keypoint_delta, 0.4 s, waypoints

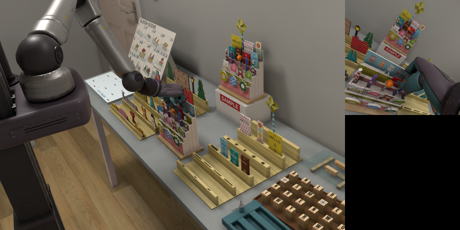R -67 734 1292, 23 96 14, 88 -27 38, 1, tips 15 33 124, 16 54 126, 6 45 64, -10 42 57, -22 42 52. Base. Camera 917, -7 51 86, 99 13 0

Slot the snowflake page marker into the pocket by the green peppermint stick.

R546464465468504481481507487t500497500i499509499m500499507r500497506l500500504 B500500500
